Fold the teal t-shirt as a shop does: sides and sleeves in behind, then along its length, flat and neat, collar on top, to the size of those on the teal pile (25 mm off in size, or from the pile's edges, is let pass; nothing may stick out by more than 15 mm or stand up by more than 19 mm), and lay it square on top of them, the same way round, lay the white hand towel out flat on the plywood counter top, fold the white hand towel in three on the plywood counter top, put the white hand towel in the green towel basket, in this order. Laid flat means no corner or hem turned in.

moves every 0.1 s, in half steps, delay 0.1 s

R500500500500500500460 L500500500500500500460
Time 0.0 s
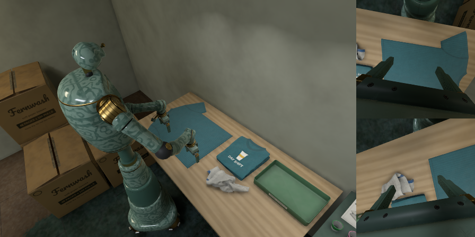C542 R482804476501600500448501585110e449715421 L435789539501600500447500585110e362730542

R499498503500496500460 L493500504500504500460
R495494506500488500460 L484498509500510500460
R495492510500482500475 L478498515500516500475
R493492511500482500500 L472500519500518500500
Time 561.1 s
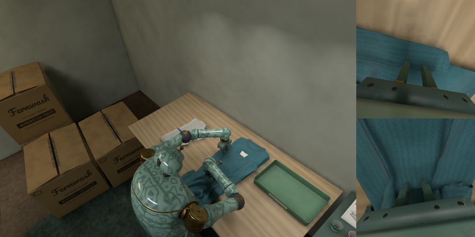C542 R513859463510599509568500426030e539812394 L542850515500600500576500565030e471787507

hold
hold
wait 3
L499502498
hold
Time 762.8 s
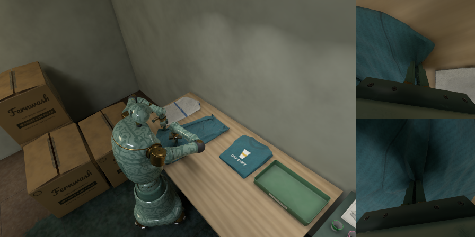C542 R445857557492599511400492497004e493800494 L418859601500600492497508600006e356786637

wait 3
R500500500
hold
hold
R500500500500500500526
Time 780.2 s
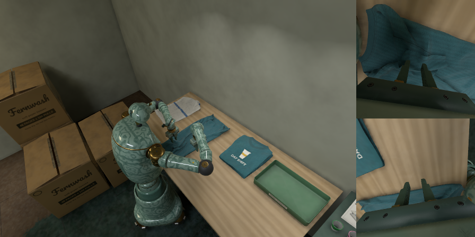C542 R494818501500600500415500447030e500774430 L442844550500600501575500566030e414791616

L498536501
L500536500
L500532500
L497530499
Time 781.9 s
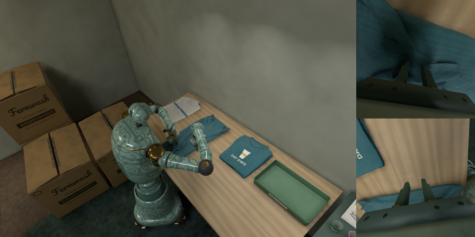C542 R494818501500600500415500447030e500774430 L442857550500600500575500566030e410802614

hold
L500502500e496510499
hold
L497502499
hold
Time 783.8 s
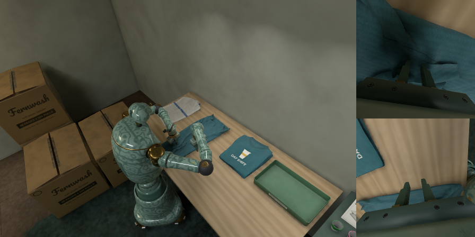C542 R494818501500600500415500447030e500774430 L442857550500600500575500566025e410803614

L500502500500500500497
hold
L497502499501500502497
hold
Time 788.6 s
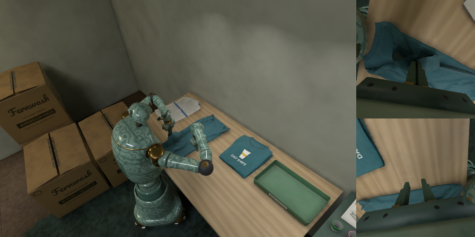C542 R494818501500600500415500447030e501774430 L434829565500600499562501578003e397779630

L463498564501492502500
L463504562500492500500
L463506562502492499500
L464510559503494501500
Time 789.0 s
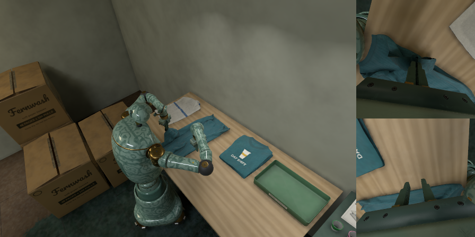C542 R494818501500600500415500447030e500774430 L426829579500600499557501582003e378779636

L468510554501494502500
L471512549500494500500
L475512541
L484506524502498499500
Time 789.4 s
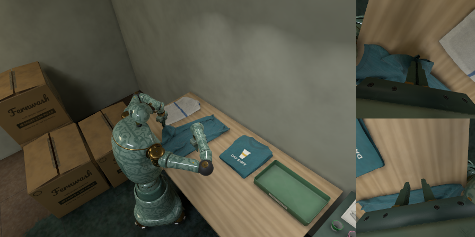C542 R494818501500600500415500447030e500774430 L420832591500600499554501584003e363781638

hold
hold
hold
hold
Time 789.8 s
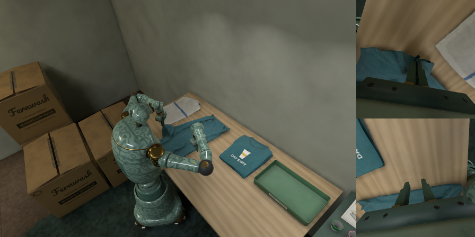C542 R494818501500600500415500447030e500774430 L418832593500600500553500585003e362781638

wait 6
R496500501
R487500512500502500500 L497500503
R478502524500504500500 L495502506
R470504530500504500500 L494502508
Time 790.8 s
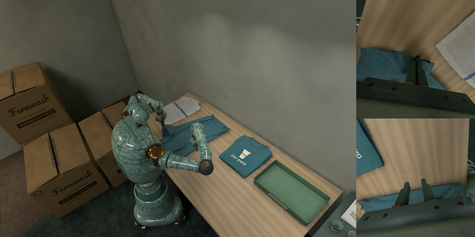C542 R492819503500600500414500448030e502774433 L418832593500600500553500585003e361781638

R466504533502504499500 L495502510
R464506538502506499500 L493502511
R461510542500506500500e513506557 L491504511
R457512545500506500500 L491504511
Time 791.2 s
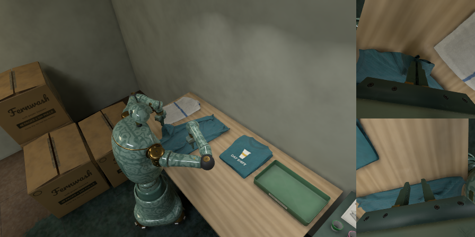C542 R485820511500600500412501452030e505774444 L417833595500600500553500585003e358781638

R457514545500506500500 L491504513
R456516547500506500500 L491504513
R454520548500508500500 L490504514
R453522550502508499500 L490504514
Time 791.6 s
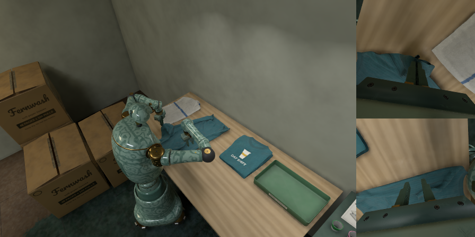C542 R475824521501600500410500456030e506775459 L415834598500600500553500585003e354781638

R451524551503508501500 L490504514
R453526550501508502500e492520569 L490506514501500502500
R455528550500508500500e488522571 L490506514
R451530553502508499500e483522572 L488506516
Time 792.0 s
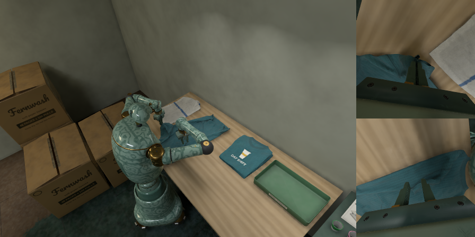C542 R465830532500600500408500462030e504778475 L413835602499600500553500585003e350781637

R450534555502508499500e480524571 L488506516
R450540555500510500500e476528570 L488508516
R451542553501510502500 L488508516
R458544547503508501500 L490506514
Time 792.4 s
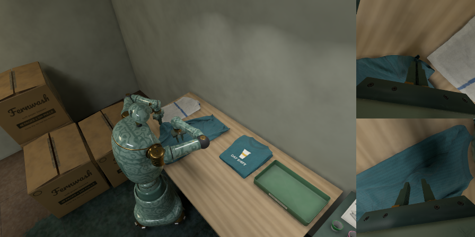C542 R454838545501600499405500468030e499784491 L411837605499600500553500585003e345781636

R466544538502508499500 L491506511
R476542524502506499500 L492506509
R487538512502504499500 L494504506
R497536503 L497502503
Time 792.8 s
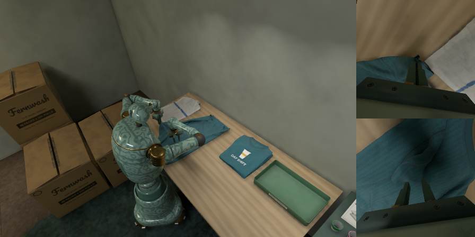C542 R448848552501600500404501474030e494790498 L409839608499600500553500585003e342781636

R500532500501502502500
R500530500 L498502501
R499526498
R499524498e494524495 L498500501
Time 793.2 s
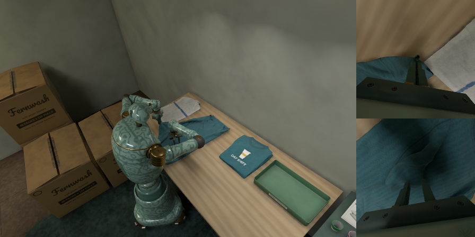C542 R447855553500600500403500475030e493795497 L408839609499600500553500585003e342781635

R500520500e494522495
R500510500 L500500500
hold
hold
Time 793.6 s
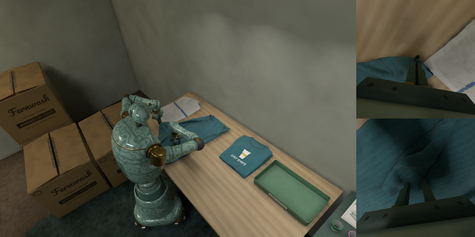C542 R447858552500600500403500475030e492798497 L408840609499600500553500585003e342781635

hold
R500502500
R500504500
hold
hold
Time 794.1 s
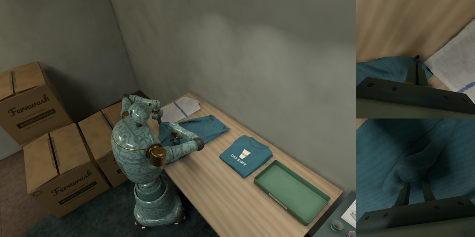C542 R447859552500600500403500475030e492798496 L408840609499600500553500585003e342781635

hold
R499504498
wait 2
R500504500500500500500
R500502500500500500497
hold
R497504499500500500497
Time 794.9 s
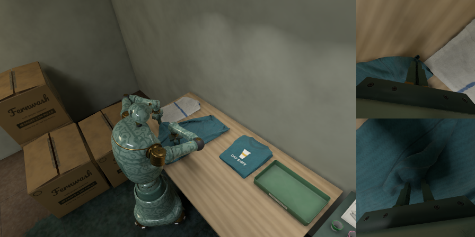C542 R448859553501600500403501475027e492798497 L408840609499600500553500585003e342781635

hold
R497502499498500501497
hold
R497502499501500502497
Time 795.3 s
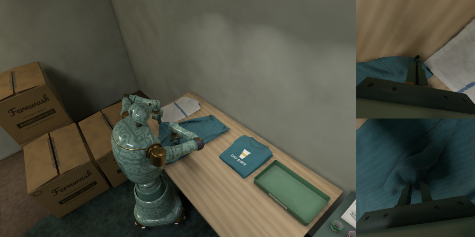C542 R448859553501600500403501475022e492798497 L408840609499600500553500585003e342781635

hold
R499504498501500502497
hold
R497502499498500501497
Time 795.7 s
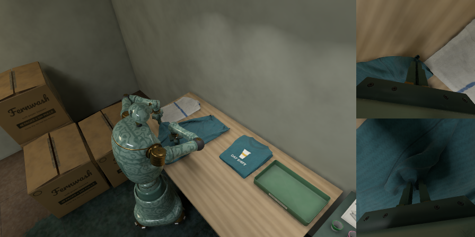C542 R448859553501600501403501475016e492798496 L408839609499600500553500585003e342781635

hold
R497504499500500500497
hold
R497502497501500502497
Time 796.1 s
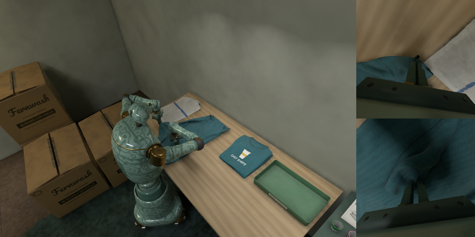C542 R448859553501600501403501475012e492798497 L408839609499600500553500585003e342781635

hold
R497504499498500501497
hold
hold
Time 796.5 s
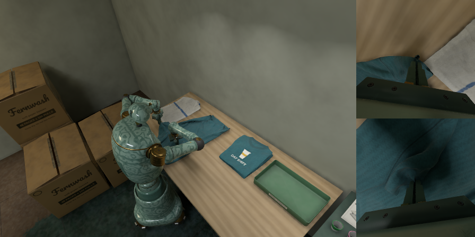C542 R448859553501600500403501475003e492798497 L408839609499600500553500585003e342781635

hold
R499502498501500502497
hold
hold
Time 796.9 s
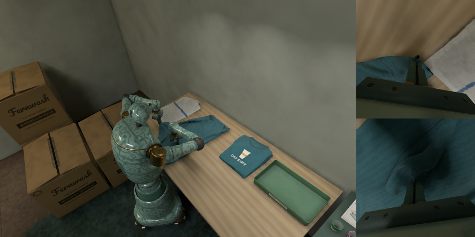C542 R448859553500600501403501475002e492798496 L408840609499600500553500585003e342781635

R497504499500500500507
hold
R499502498
hold
hold
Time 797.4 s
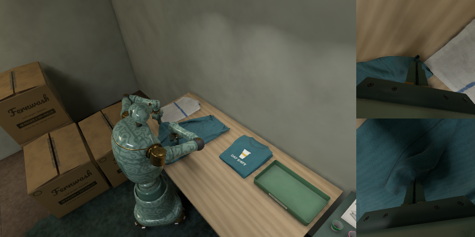C542 R448859552501600501403501475003e492798496 L408840609499600500553500585003e342781635

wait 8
R498494501
R494484502498498501500
R491480505
R490482507
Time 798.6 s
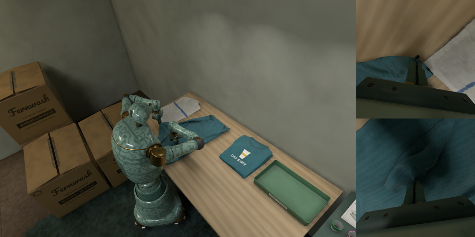C542 R447856553500600500403500474003e492796498 L408840609499600500553500585003e342781635

R485492513
R483502518
R483510518
R484512515
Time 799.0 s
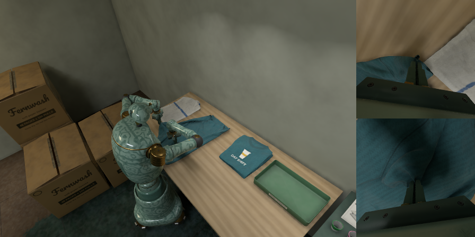C542 R443856557500600500403500474003e490796502 L408840609499600500553500585003e342781635

R490508509
hold
hold
R500500500
R500500500500500500527
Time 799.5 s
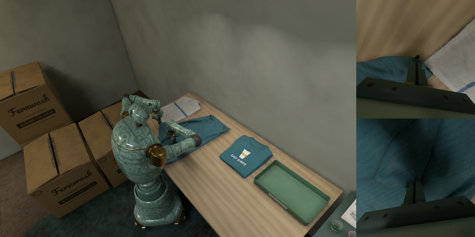C542 R442857558500600500403500474003e488797503 L408839609499600500553500585003e342781635

hold
hold
R500498500
hold
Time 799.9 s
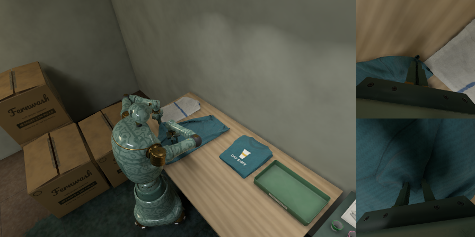C542 R442857558500600500403500474030e488797503 L408840609499600500553500585003e342781635

R500498500501502502500
R500494500
R501484497
R503470497
R505452496e509470501
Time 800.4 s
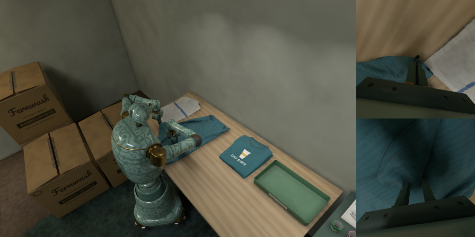C542 R442855558499600500403499475030e489794503 L408840609499600500553500585003e342781635

R505444496e509464501
R504462499
hold
hold
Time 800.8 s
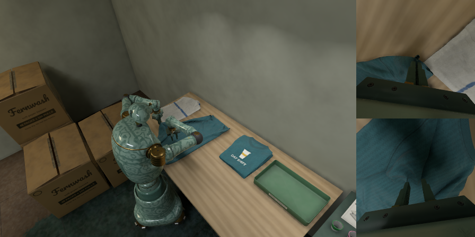C542 R443846558499600500403500475030e491789503 L408839609499600500553500585003e342781635

hold
R512488486500496500500 L501494497
R527474471500494500500 L505488494
R539468463500494500500 L507484489
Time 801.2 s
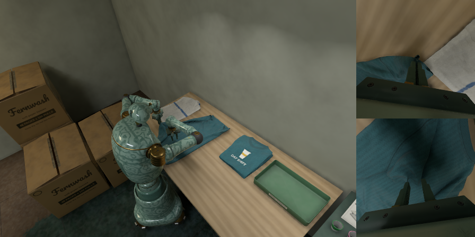C542 R445844556499600500404500473030e494787500 L409839609499600500553500585003e342781636

R544466459497494499500 L507482489
R547464456497494499500 L507482489
R550462453500492500500e529480439 L509482487
R555460449500490500500e529482430 L512480484499500498500
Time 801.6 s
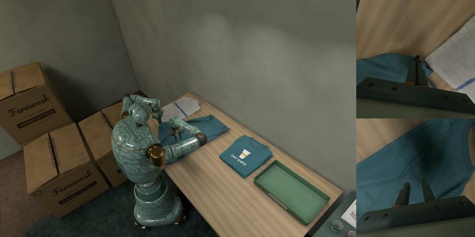C542 R455836547500600500405500468030e500781488 L410835606499600500553500585003e346781636

R559462446500490500500e526480427 L515480481
R559464448497490499500e521480426 L514480479
R559468448497490499500 L516482478
R559474448500490500500 L518484476
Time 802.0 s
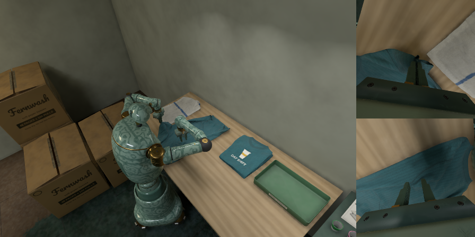C542 R468828535500600500408500461030e505777471 L414831602500600500553500585003e351779637

R560480450500490500500 L517486474
R559484453497492499500 L519484473497500499500
R555484456497494499500 L518486471
R552486459500494500500 L518488469497500499500
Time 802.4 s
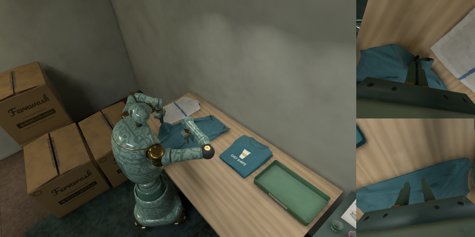C542 R481824524500600500411500455030e506776455 L418828596501600499553501585003e359778638

R550488459500492500500 L520490469
R547490462499494498500 L522490468497500499500
R542492468499494498500 L520490471
R537494472500494500500 L516492472
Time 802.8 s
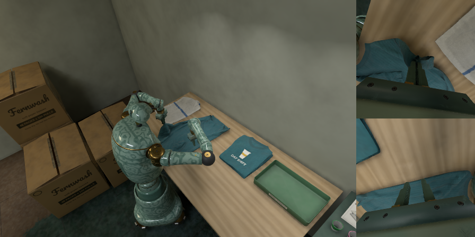C542 R492821516500600500413500450030e505776444 L422826589501600498553501585003e368777638

R532496475500496500500 L516494472499500498500
R528498481500496500500e496510480 L515496474
R522500485 L511496480
R512500490499498498500 L507498489497500499500
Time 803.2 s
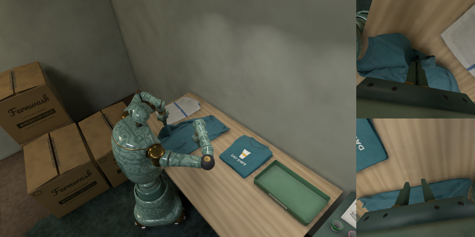C542 R499821511500600500415500447030e504778439 L426825584502600497553501585003e375777637

R503498497
L498500501500500500500
hold
L499498498
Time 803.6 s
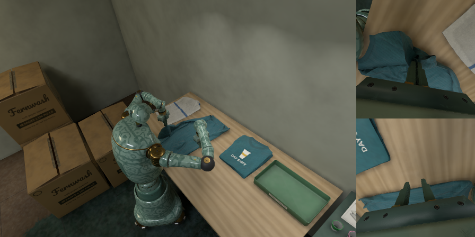C542 R500821510501600500415500447030e504778439 L426824583502600497553502585003e375777637

hold
hold
L510504484499500498500
L521508466497500499500e541514489
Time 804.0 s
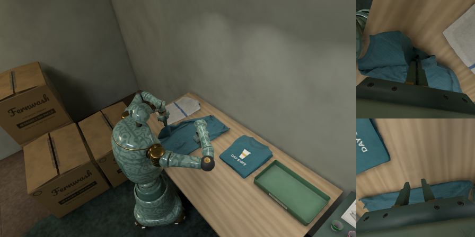C542 R500821510501600500415500447030e504777439 L427824582502600497553502585003e377777637

R499500498 L528512454497498499500
L532516448497498497500
L533522446494498495500
L535526443494498495500
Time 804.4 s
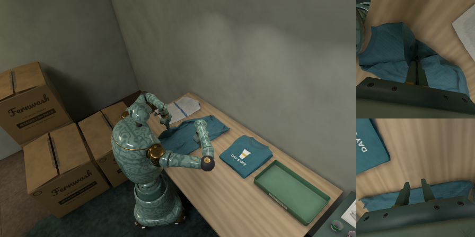C542 R500821510501600500415500447030e503777439 L433828572504600495553503585003e390781632

L536532441494498495500
L536538441
L534544441497500497500e551548463
L533550444496498495500
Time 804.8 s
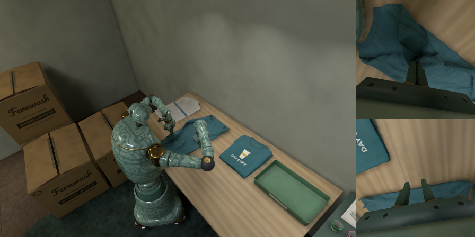C542 R500821510501600500415500447030e503777439 L441836559505599492552504586003e403788625

L528550454497498497500
L523550459497498497500
L517546467
L511540476
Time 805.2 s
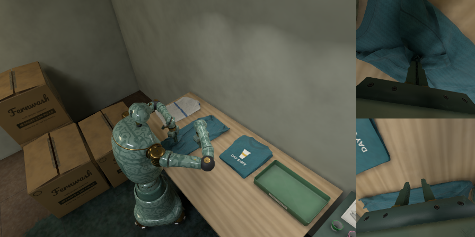C542 R500821510501600500415500447030e503777439 L447847549507599489551506586003e409798618

L509536482
L507530487
L502516493
hold
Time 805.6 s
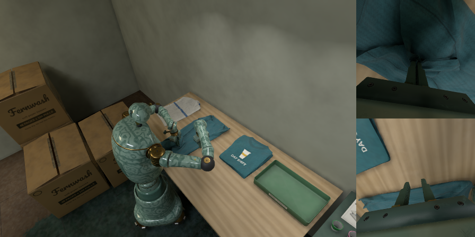C542 R500821510501600500415500447030e503777439 L449854546508599489550505586003e410803615

hold
hold
L500506500498500501524
L502510499
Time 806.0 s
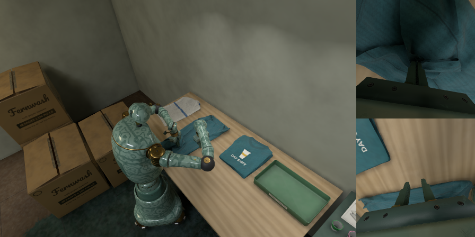C542 R500821510501600500415500447030e503777439 L449855546508599489550506586017e409803615

hold
hold
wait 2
L500496500
L500492500500502500500
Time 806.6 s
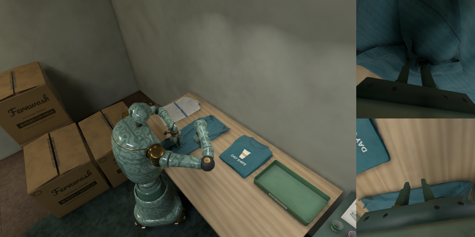C542 R500821510501600500415500447030e503777439 L450855546508599488550506586027e409804615

L498480501503504501500
L499464503
L499448504503502501500e514462504
L500444506505504503500e514458504
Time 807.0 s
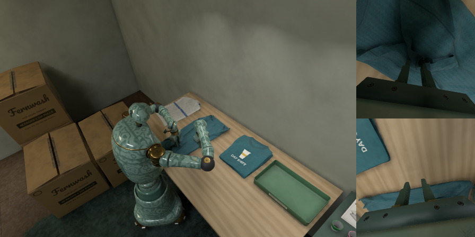C542 R500821510501600500415500447030e503777439 L450848546507599490552505585027e412798615

L499462504
hold
hold
hold
hold
